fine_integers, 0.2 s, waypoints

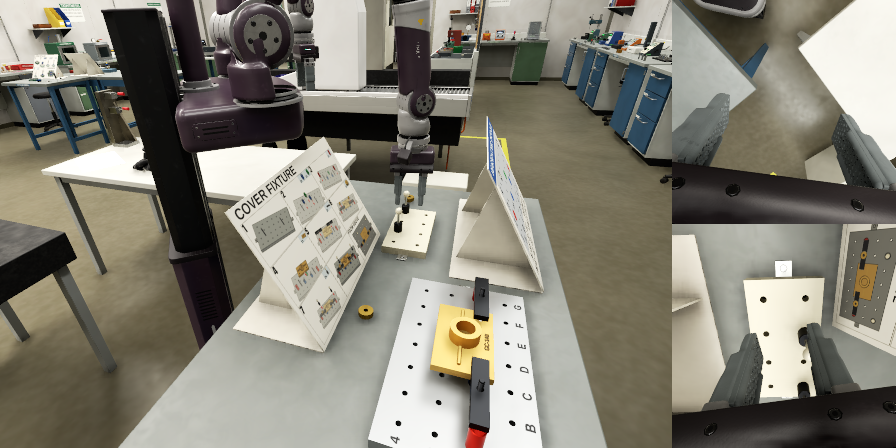R 359 -222 142, -1 -1 -100, -86 51 0, 42. L 277 332 334, -1 0 -100, -1 100 0, 94. Base. Camera -58 -899 521, 28 82 -49, 94 -34 -4
35876,-22229,14196,15456,-27210,63,4187,27743,33178,33377,122,-31299,-9,9400,0,0,0

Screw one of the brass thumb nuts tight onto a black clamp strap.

38044,-16876,13787,15800,-27076,-26,4187,27740,33179,33374,122,-31305,-8,9400,-13,1,7
